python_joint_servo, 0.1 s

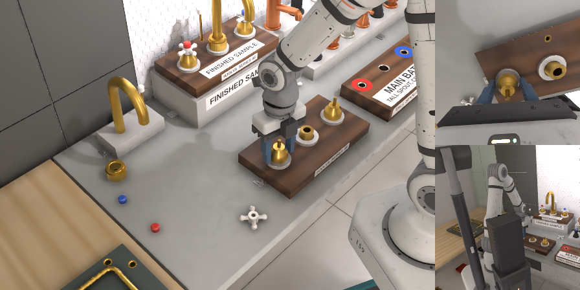R joints 59 15 135 2 34 -163, 243 -295 57, -1 6 -100, -98 -21 0, 53. Torso joints 433. Base. Camera 620 414 894, -22 -67 -71, -94 34 -3
arm.servo_j([1.029, 0.261, 2.348, 0.035, 0.591, -2.840])
arm.gripper.move(0.053)
torso.move(0.433)
base.move(0.000, 0.000, 0.000)

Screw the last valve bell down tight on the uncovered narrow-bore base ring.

arm.servo_j([1.018, 0.239, 2.378, 0.005, 0.536, -2.914])
